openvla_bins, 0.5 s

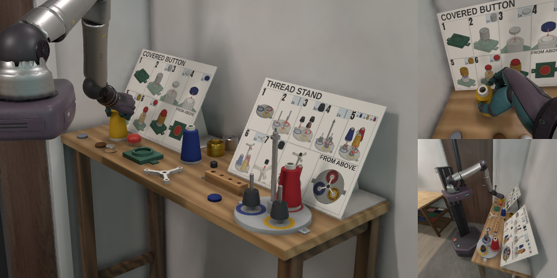R -307 -90 2069, -30 47 83, 91 -13 40, 27, tips 15 16 124, 15 73 125, 7 43 70, -10 40 62, -21 40 56. Base. Camera 674, 0 -95 -32

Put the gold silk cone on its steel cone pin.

128 116 124 128 128 128 32 128 128 128 128 128 128 128 128 125 128 129 125 127 128 126 128 128 128
